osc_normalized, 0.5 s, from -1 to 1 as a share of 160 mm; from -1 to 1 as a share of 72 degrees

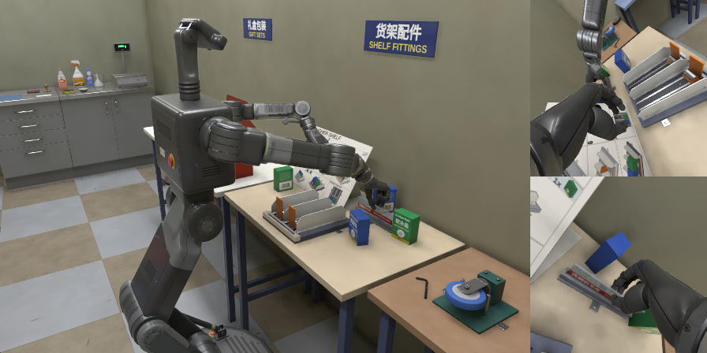R 662 -143 70, 7 -10 -99, 100 -1 7, 4, tips 15 35 124, 24 53 126, 6 55 125, -10 40 66, -21 39 60. L 549 117 194, 0 0 -100, -5 100 0, 20, tips 15 -29 124, 24 -64 126, 6 -64 125, -10 -40 66, -22 -39 60. Base. Camera -423 -1198 786, 45 81 -37, 87 -49 -2

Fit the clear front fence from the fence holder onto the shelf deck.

[0.002, 0.002, 0.055, 0.000, 0.000, 0.000, 1.00, 0.007, 0.091, -0.038, -0.009, -0.041, -0.018, -0.005, -0.040, -0.021, 0.000, 0.000, -0.020, -0.002, 0.000, -0.018, 0.000, 0.000, 0.000, 0.000, 0.000, 0.000, 0.59, 0.000, 0.000, 0.000, 0.000, 0.000, 0.000, 0.000, 0.000, 0.000, 0.000, 0.000, 0.000, 0.000, 0.000, 0.000, 0.000, 0.000, 0.000]
